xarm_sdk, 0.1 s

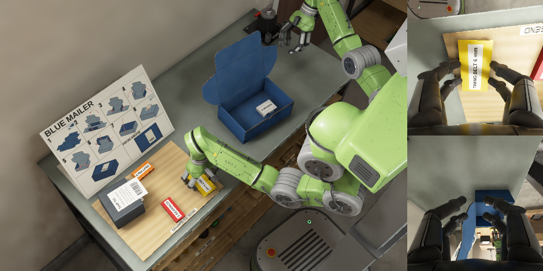R 582 -224 191, 1 38 -93, -100 0 -1, 29, tips 18 -23 147, 18 23 146, -18 23 146, -18 -23 147. L 394 355 28, 0 0 -100, -2 100 0, 52, tips 18 34 146, 18 -34 146, -18 -33 146, -18 34 146. Base. Camera -161 756 1338, 44 -33 -83, -60 -80 0
right.set_servo_cartesian([582.2, -224.2, 190.6, -179.6, 22.3, -89.7])
right.set_gripper_position(198)
right.move_thumb(18.4, -22.8, 146.7)
right.move_index(18.4, 22.6, 146.1)
right.move_middle(-18.4, 22.9, 146.4)
right.move_ring(-18.4, -22.7, 146.8)
left.set_servo_cartesian([394.5, 355.3, 27.5, -179.9, -0.1, -178.9])
left.set_gripper_position(347)
left.move_thumb(18.3, 33.6, 146.2)
left.move_index(18.4, -33.9, 146.4)
left.move_middle(-18.4, -33.4, 146.1)
left.move_ring(-18.4, 34.1, 146.2)
base.move(0.0, 0.0, 0.0)

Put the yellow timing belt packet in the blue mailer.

right.set_servo_cartesian([582.1, -224.4, 190.7, -179.6, 22.2, -89.7])
right.set_gripper_position(202)
right.move_thumb(18.4, -22.8, 146.1)
right.move_index(18.4, 23.3, 145.3)
right.move_middle(-18.4, 22.9, 147.0)
right.move_ring(-18.4, -22.6, 146.0)
left.set_servo_cartesian([395.0, 354.7, 69.9, -179.9, -0.1, -178.8])
left.set_gripper_position(245)
left.move_thumb(18.8, 21.3, 143.2)
left.move_index(18.4, -14.9, 142.4)
left.move_middle(-18.4, -15.3, 142.1)
left.move_ring(-18.4, 15.0, 142.3)
base.move(-0.1, -0.1, 0.0)
